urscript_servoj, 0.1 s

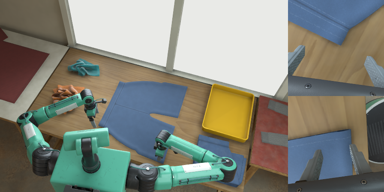R joints 73 73 -96 138 -109 80 -14, 361 -305 42, -1 0 -100, -98 17 1, 50. L joints 58 39 -64 106 78 -94 -21, 533 141 60, -11 -19 -98, -98 -14 13, 110. Torso joints 608. Base. Camera -481 -283 1780, 59 7 -81, 16 -99 3
servoj([1.2783, 1.2795, -1.6673, 2.4012, -1.9041, 1.3900, -0.2403]) # right
rq_move(139) # right
servoj([1.0156, 0.6764, -1.1202, 1.8466, 1.3683, -1.6373, -0.3614]) # left
rq_move(0) # left
set_torso([0.608])
set_base([0.000, 0.000, 0.0000])

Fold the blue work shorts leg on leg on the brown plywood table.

servoj([1.2788, 1.2803, -1.6669, 2.4018, -1.9033, 1.3896, -0.2407]) # right
servoj([1.1126, 0.6289, -1.2517, 1.8393, 1.3473, -1.6115, -0.4101]) # left
set_base([0.000, 0.000, 0.0002])
